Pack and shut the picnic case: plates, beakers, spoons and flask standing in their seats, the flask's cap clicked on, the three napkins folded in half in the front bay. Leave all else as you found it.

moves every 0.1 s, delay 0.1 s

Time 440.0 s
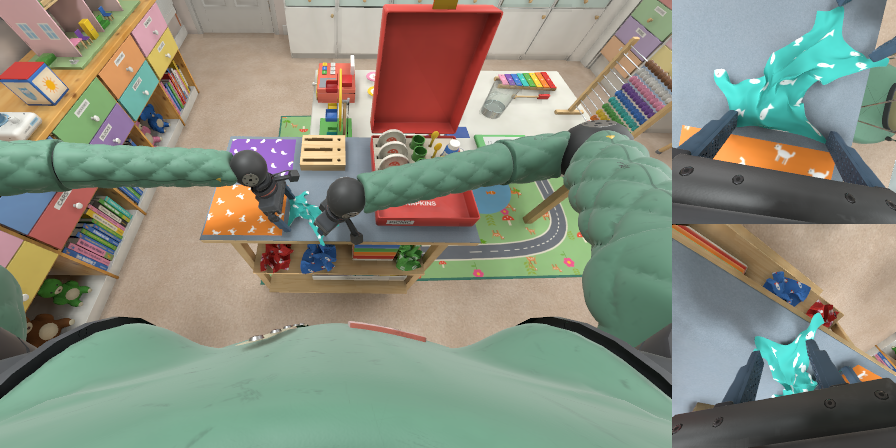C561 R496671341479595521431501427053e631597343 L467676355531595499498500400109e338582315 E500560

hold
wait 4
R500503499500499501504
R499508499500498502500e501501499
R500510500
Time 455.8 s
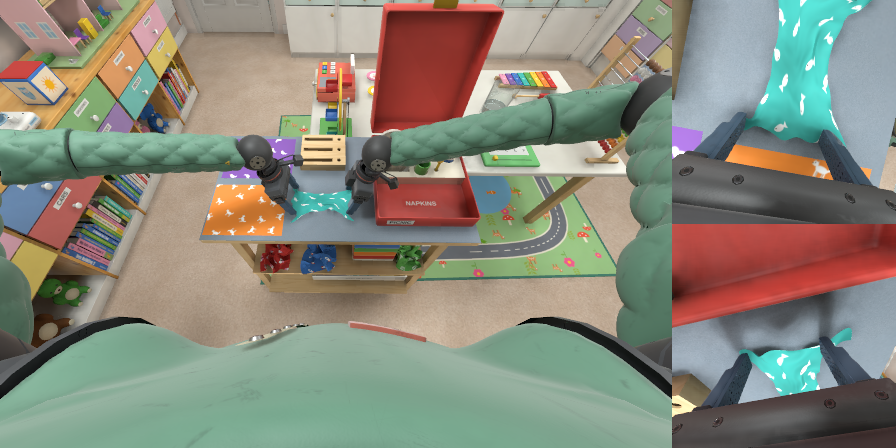C561 R513675366469595500500500400084e643572342 L470675367534594499499500400090e342582320 E500560

R501487499 L501487499
R500487499 L501487498500500500496
R500492499500500498500 L501492498500500503500e505495508
R500497498500501495493 L501497497500500506494e509496512
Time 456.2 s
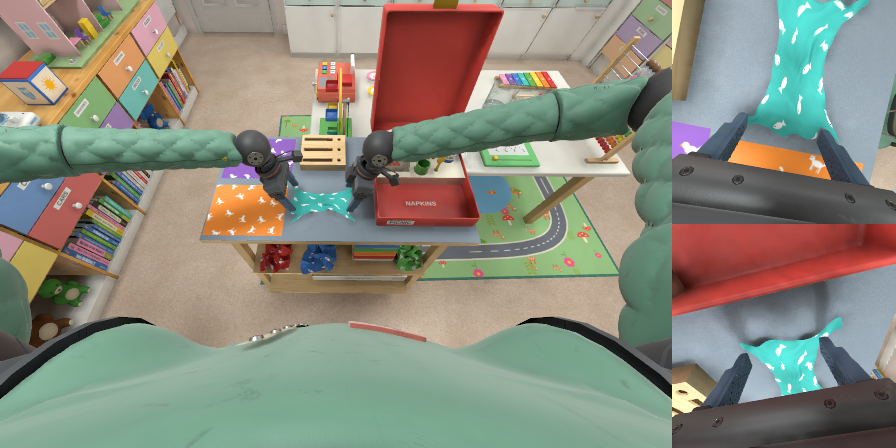C561 R513670366469595500500500400084e644569342 L470670367534594500499501400086e341580319 E500560

R500499496500501492500 L503499496500500509500
R500499495500500490488 L502499495500499511494
R500499495500500489500 L502499494500499512500
R500499494500500489496 L502499494500500512494
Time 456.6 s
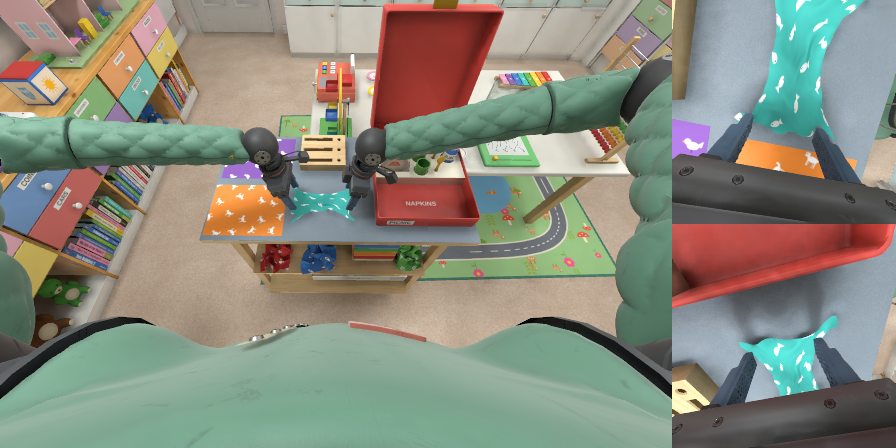C561 R512670365479598500500500400072e639567346 L470670366522597500499500400074e345578324 E500560

R500498494500500489500e475492516 L503498494500500512500
R500498495500500490500e478493514 L502498494501500511497
R500498496500500492500e482495511 L502498495501500509500
R501499497500500495500e487499507 L501499497500500506500
